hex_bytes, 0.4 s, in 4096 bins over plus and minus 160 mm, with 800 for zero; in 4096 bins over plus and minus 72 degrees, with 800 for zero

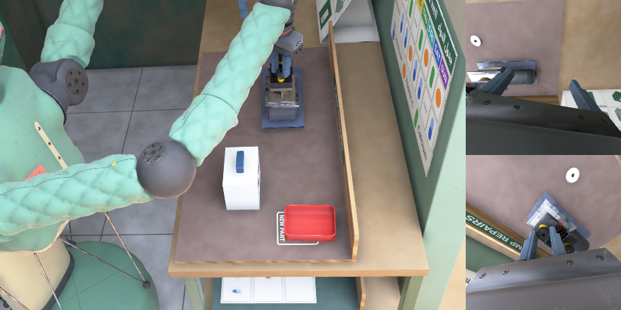R 39 929 1156, -1 100 0, -77 -1 64, 26. L -32 888 1423, 0 100 0, 31 0 95, 110. Camera 1125, -7 73 68, 100 9 0

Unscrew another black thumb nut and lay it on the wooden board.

8068007387FF80280DFF6800800800800800800000
